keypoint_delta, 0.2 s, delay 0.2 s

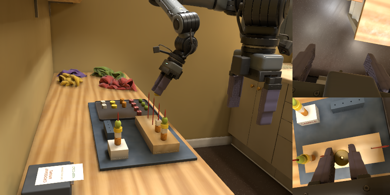R 55 268 962, -49 86 -14, -27 0 96, 28. L 226 178 515, 0 100 0, -27 0 96, 94. Base. Camera 471, 1 30 95, 100 -4 0

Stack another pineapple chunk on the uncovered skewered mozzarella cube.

R505508452499500504501500495 L500500499 B500500500
